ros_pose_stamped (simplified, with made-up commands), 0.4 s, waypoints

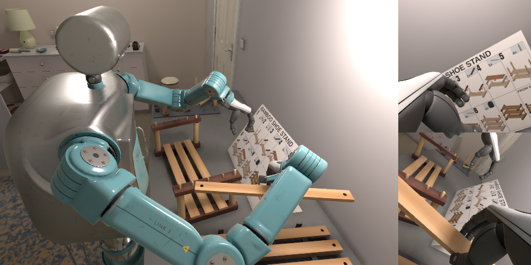R 528 -167 230, -1 0 -100, 27 96 0, 31, tips 15 24 124, 21 70 125, 5 70 125. L 525 111 271, 3 -16 -99, -98 -20 0, 46, tips 15 -16 124, 21 -77 125, 4 -78 125. Base. Camera 207 -604 767, 17 82 -55, 98 -20 0
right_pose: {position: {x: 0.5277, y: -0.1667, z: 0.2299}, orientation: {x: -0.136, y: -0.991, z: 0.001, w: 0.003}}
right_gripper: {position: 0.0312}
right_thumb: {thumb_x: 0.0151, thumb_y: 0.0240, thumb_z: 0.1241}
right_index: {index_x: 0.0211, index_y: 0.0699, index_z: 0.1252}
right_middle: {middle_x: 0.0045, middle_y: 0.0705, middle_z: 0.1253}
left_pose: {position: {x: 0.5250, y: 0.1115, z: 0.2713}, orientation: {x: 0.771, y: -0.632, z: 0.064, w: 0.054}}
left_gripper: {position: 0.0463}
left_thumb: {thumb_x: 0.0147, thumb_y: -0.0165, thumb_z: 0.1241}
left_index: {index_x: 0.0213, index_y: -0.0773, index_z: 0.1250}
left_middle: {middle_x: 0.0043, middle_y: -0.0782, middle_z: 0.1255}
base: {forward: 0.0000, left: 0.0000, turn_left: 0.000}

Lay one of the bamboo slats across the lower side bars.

right_pose: {position: {x: 0.5321, y: -0.1395, z: 0.2450}, orientation: {x: -0.374, y: -0.927, z: 0.000, w: 0.000}}
right_gripper: {position: 0.0168}
right_thumb: {thumb_x: 0.0172, thumb_y: 0.0503, thumb_z: 0.1162}
right_index: {index_x: 0.0203, index_y: 0.0522, index_z: 0.1202}
right_middle: {middle_x: 0.0048, middle_y: 0.0608, middle_z: 0.1223}
left_pose: {position: {x: 0.5201, y: 0.0948, z: 0.2823}, orientation: {x: 0.762, y: -0.642, z: 0.063, w: 0.055}}
left_gripper: {position: 0.0464}
left_thumb: {thumb_x: 0.0148, thumb_y: -0.0161, thumb_z: 0.1242}
left_index: {index_x: 0.0212, index_y: -0.0775, index_z: 0.1250}
left_middle: {middle_x: 0.0043, middle_y: -0.0782, middle_z: 0.1254}
base: {forward: -0.0001, left: 0.0001, turn_left: 0.000}
